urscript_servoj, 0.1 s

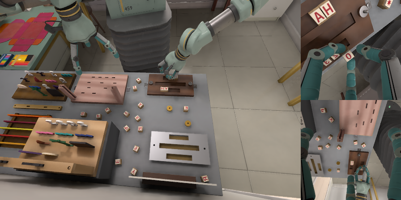R joints 108 47 -83 123 -111 124 76, 380 -200 280, 0 0 -100, -77 64 0, 142, tips 0 -82 147, 71 41 147, -71 41 147. L joints 105 33 -128 123 -85 49 -45, 343 87 68, -24 -33 -91, -20 -90 38, 26, tips 0 21 147, 18 -10 147, -18 -10 147. Torso joints 345. Base. Camera 812 -42 640, -49 3 -87, 18 98 -7
servoj([1.8886, 0.8162, -1.4399, 2.1512, -1.9440, 2.1676, 1.3261]) # right
rq_move(0) # right
set_thumb([0.000, -0.082, 0.147]) # right
set_index([0.071, 0.041, 0.147]) # right
set_middle([-0.071, 0.041, 0.147]) # right
servoj([1.8300, 0.5817, -2.2347, 2.1413, -1.4909, 0.8486, -0.7932]) # left
rq_move(208) # left
set_thumb([0.000, 0.021, 0.147]) # left
set_index([0.018, -0.010, 0.147]) # left
set_middle([-0.018, -0.010, 0.147]) # left
set_torso([0.345])
set_base([0.000, 0.000, 0.0000])

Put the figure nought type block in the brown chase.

servoj([1.8276, 0.5817, -2.2360, 2.1380, -1.4907, 0.8482, -0.7957]) # left
rq_move(235) # left
set_thumb([0.000, 0.021, 0.146]) # left
set_index([0.014, -0.010, 0.145]) # left
set_middle([-0.013, -0.009, 0.145]) # left
set_base([0.000, 0.000, 0.0001])
